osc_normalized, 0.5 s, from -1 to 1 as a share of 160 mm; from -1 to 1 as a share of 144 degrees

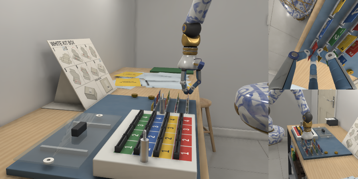R 374 -257 67, 1 2 -100, 100 0 1, 0, tips 0 -9 147, 6 4 147, -6 4 147. Base. Camera 360 818 298, 21 -95 -21, -97 -22 2

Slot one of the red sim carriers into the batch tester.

[0.004, 0.313, 0.338, -0.002, 0.002, 0.000, 1.00, 0.000, 0.019, -0.006, -0.021, -0.014, -0.014, 0.022, -0.013, -0.014, 0.000, 0.000, 0.000]
